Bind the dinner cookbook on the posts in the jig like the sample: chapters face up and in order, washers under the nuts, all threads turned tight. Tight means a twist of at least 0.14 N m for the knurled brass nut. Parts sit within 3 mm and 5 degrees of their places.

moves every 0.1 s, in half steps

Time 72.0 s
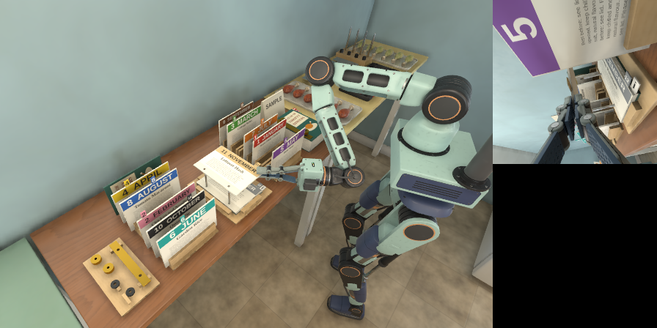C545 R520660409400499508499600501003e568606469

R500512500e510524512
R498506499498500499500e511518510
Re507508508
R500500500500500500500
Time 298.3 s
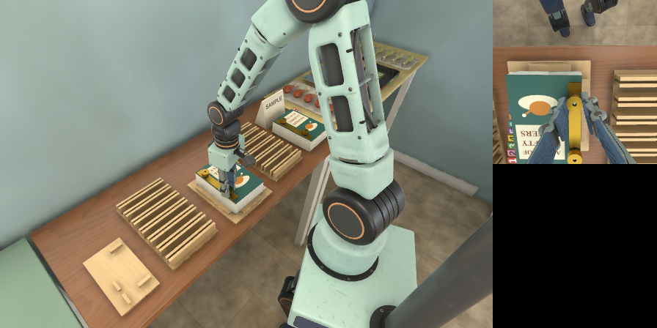C545 R493661394500600501444501417023e530519360

R502498501502612501500
R502498501502612501500
R503498499504610502500
R503498499502612501500
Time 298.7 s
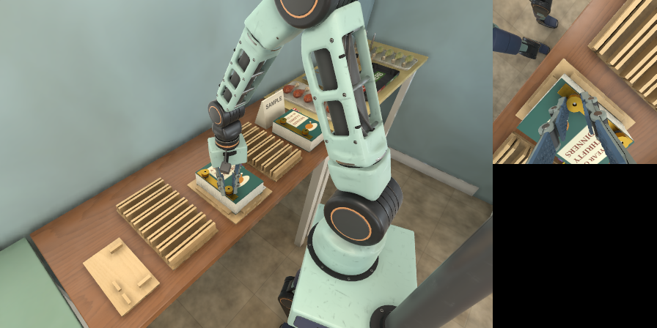C545 R493661394500600502401500486023e526519356

R503498499502612501500
R502498501502612501500
R500498500502612501500
R500498500502612501500
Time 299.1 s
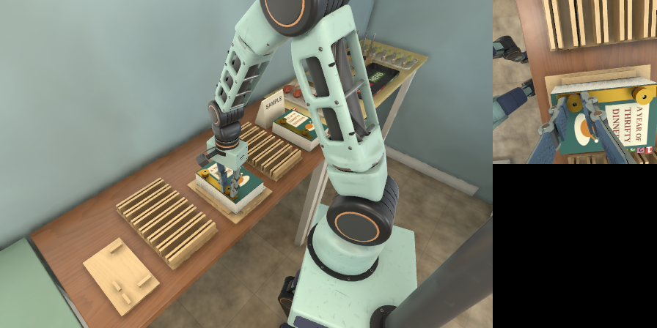C545 R494661394501600501424500565023e521520351

R500498500501610503500
R500498500501610503500
R500498500502612501500e483502480
R498498499504612502500
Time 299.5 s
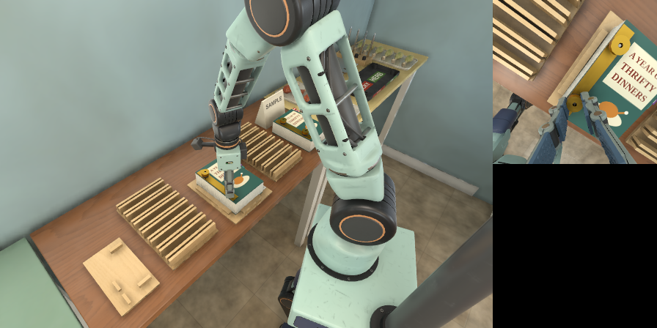C545 R494661393501600500497500600023e517521347

R498498499504610502500
R498498499504612502500
R498498499502612501500
R500498500502606501500
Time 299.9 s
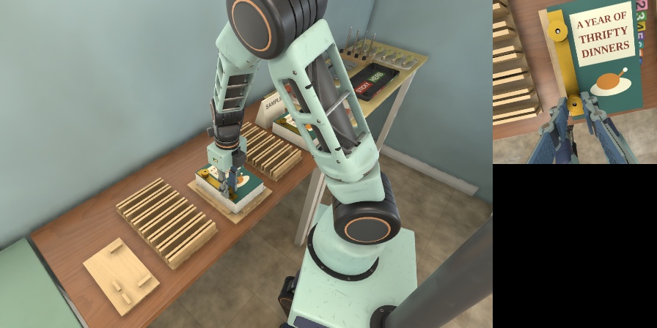C545 R493661393500600500572500570023e512522342

R500498500503564499500
R500498500503524499500
hold
hold
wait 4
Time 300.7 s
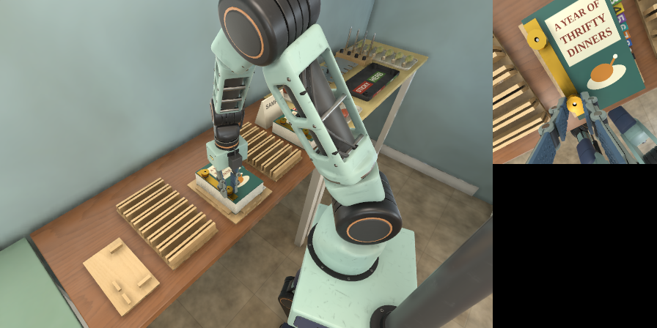C545 R493661393500600501584499555023e509523339

hold
R500496500502500501516
hold
hold
hold
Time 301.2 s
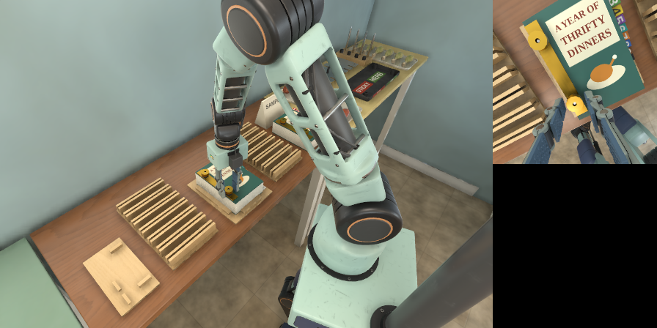C545 R493661393500600501584500554040e510523339

R500502500
hold
R500502500501474498500
R500502500499430497500
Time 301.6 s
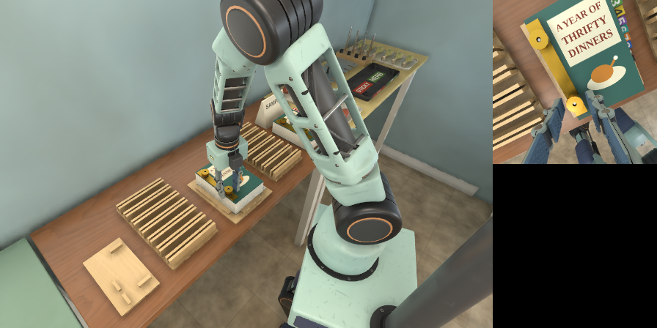C545 R493661393500600502580499560040e510523339

R502500501498400499500
R501500503498390499500
R502500501500388500500
R500500500501388498500
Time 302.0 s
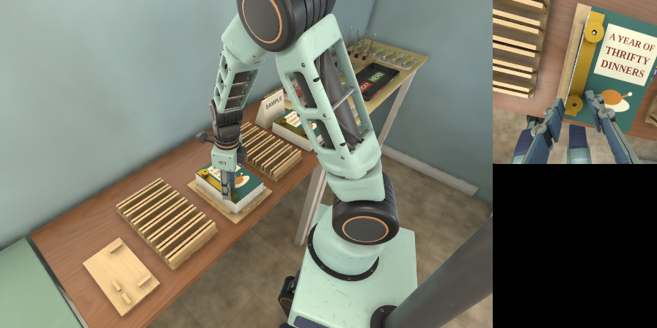C545 R493661393500600501514499599040e515521345

R500498500499388497500
R499498502498388499500
R501500503498388499500
R502500501498388499500
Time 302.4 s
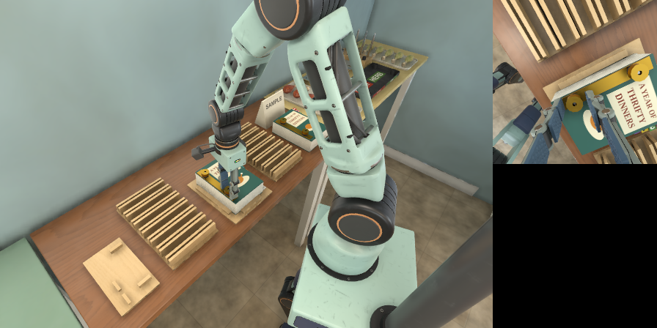C545 R494661394500600502435499576040e520520349

R500500500500390500500
R497498501500388500500
R500500500499390497500
R498500499499390497500
